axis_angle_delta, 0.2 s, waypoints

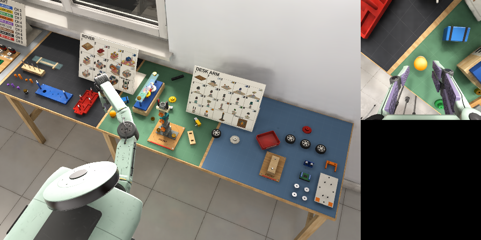R 789 401 80, 0 0 -100, 70 -71 0, 54. Base. Camera -127 -519 1669, 51 26 -82, 41 -91 -3

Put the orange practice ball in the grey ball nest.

position: 0.0 0.1 -2.5
base: 0.0 0.0 0.0
